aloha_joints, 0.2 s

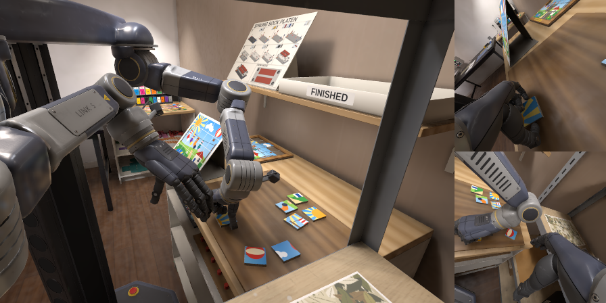R joints 32 77 -95 136 40 -103 98, 343 -81 174, 0 0 -100, 100 0 0, 96, tips 15 -12 123, 21 106 124, 4 106 125, -13 107 122, -28 104 102. L joints 6 73 -108 69 90 -103 -164, 395 93 10, 0 0 -100, 63 -78 -1, 36, tips 15 -12 112, 15 -82 113, 6 -43 74, -10 -40 66, -21 -39 59. Torso joints 624. Base. Camera 535 -444 458, -23 89 -39, 97 26 1
[0.107, 1.269, -1.890, 1.199, 1.566, -1.799, -2.868, 0.37, 0.015, -0.012, 0.112, 0.015, -0.082, 0.113, 0.006, -0.043, 0.074, -0.010, -0.040, 0.066, -0.021, -0.039, 0.059, 0.551, 1.348, -1.664, 2.370, 0.707, -1.795, 1.712, 1.00, 0.015, -0.012, 0.123, 0.021, 0.106, 0.124, 0.004, 0.106, 0.125, -0.013, 0.107, 0.122, -0.028, 0.104, 0.102, 0.624, 0.000, 0.000, 0.000]

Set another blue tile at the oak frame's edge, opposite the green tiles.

[0.105, 1.267, -1.891, 1.194, 1.564, -1.797, -2.871, 0.36, 0.015, -0.014, 0.109, 0.016, -0.080, 0.110, 0.006, -0.043, 0.074, -0.010, -0.041, 0.066, -0.021, -0.039, 0.059, 0.552, 1.348, -1.663, 2.369, 0.707, -1.794, 1.711, 1.00, 0.015, -0.012, 0.123, 0.021, 0.106, 0.124, 0.004, 0.106, 0.125, -0.013, 0.107, 0.122, -0.028, 0.104, 0.102, 0.623, 0.000, 0.000, 0.000]
